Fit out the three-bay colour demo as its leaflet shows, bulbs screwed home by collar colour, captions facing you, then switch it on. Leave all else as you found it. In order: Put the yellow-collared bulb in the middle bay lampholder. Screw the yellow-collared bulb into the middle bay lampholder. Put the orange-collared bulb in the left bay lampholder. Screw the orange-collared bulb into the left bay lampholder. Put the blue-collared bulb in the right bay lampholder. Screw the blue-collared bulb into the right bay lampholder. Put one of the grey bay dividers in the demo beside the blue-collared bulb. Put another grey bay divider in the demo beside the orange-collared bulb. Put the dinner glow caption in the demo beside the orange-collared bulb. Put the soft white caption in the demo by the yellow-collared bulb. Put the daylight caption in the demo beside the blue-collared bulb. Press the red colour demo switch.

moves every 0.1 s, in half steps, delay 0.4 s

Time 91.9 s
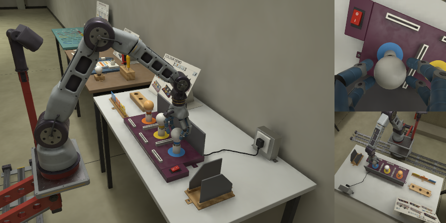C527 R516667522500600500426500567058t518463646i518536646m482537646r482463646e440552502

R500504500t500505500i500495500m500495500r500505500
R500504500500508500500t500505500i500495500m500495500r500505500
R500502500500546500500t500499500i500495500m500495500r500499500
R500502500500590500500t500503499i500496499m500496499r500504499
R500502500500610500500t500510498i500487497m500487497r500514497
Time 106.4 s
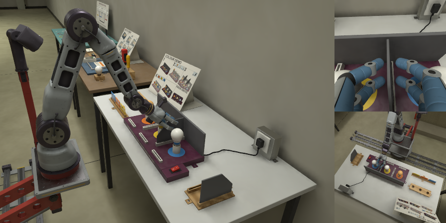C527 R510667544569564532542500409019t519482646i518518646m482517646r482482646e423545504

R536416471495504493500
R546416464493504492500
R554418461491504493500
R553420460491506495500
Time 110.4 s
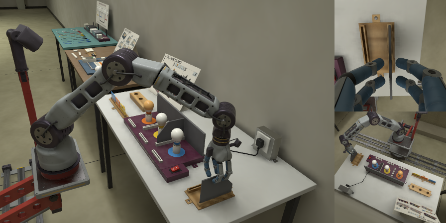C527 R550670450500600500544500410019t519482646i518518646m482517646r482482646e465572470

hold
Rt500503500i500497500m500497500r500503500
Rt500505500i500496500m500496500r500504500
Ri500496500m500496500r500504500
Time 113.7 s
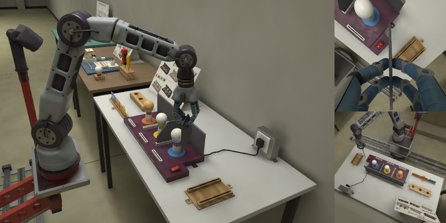C527 R520628484506600499596494473000t519494646i518508646m482508646r482493646e426544487

R455484593497432497500
R459486596497430497500
R459490596497430497500
R461494597497430497500
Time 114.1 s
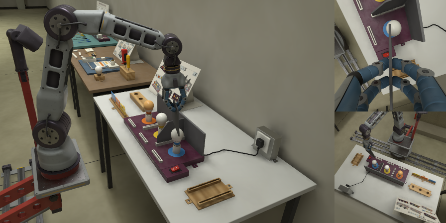C527 R510623503510600500597491522000t519494646i518508646m482508646r482493646e413541491

R464498598495430498500
R469504601496430500500
R471510600496432500500
R475518600496432500500
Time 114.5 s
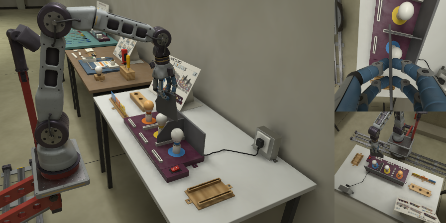C527 R501620524512599502573490568000t519494646i518508646m482508646r482493646e406539494

R482524600496434500500
R488532600496438501500
R493540595495442504500
R497546594495446504500
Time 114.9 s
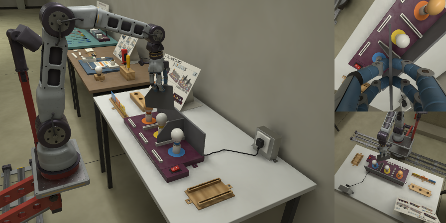C527 R494621546511599504529493595000t519494646i518508646m482508646r482493646e406539498

R498556587494452502500
R498568576496458501500
R499584556498468501500
R499596530500482500500
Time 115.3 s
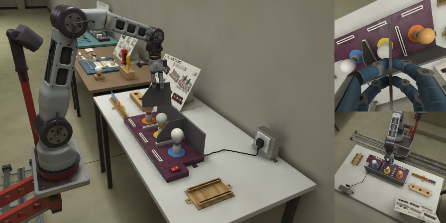C527 R492629567508600504484497599000t519494646i518508646m482508646r482493646e413542507

R500592511
R499574503
R500548500
hold
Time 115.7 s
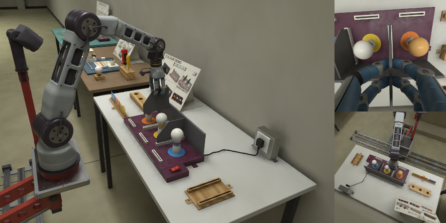C527 R491645581506600503457500590000t519494646i518508646m482508646r482493646e422548519

R500502500
hold
R500500500
R501506497500498500500
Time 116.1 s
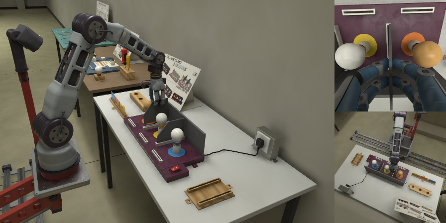C527 R491659582506600503456500590000t519494646i518508646m482508646r482493646e426551524

R505514496501496502500
R505518496
R502516499
R496512500
R490508496
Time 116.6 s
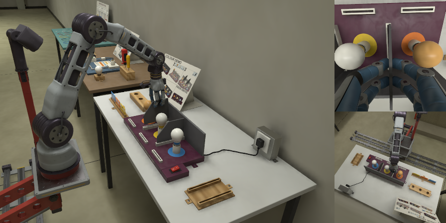C527 R491659582506600503456500590000t519494646i518508646m482508646r482493646e426551524

R489508494
R497514497499500503500
R505522502496500506500
R510522504496500510500
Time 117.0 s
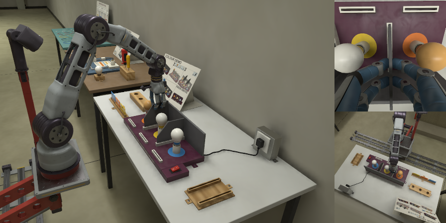C527 R491663582505600504455499589000t519494646i518508646m482508646r482493646e428552524

R510516504
R506512504498500505500
R501508502
hold
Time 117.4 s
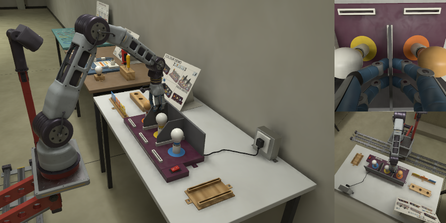C527 R491666581504600503455499589000t519494646i518508646m482508646r482493646e429553525

R499504498
hold
hold
Rt500511495i500484492m500484492r500515492
